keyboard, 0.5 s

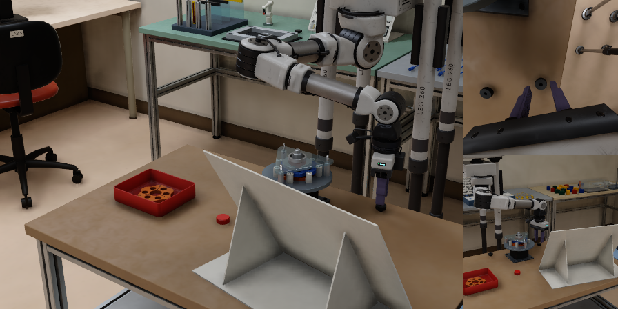R 350 769 1496, 0 100 0, 33 0 94, 38. Base. Camera 1591, -1 40 92, 100 1 0

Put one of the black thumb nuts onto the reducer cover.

> f14
